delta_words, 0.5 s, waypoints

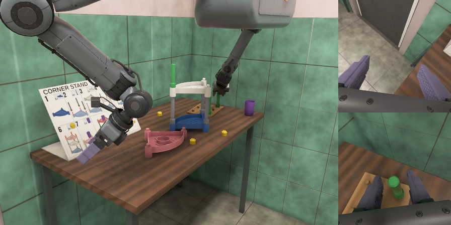R 312 429 1708, 1 63 77, 100 0 -2, 48. L -231 363 747, -72 70 3, 4 0 100, 94. Base. Camera 1245, 0 31 95, 100 -1 0

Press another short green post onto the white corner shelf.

R down 5 away 2 tipaway 0 close 40 L right 0 B500500500
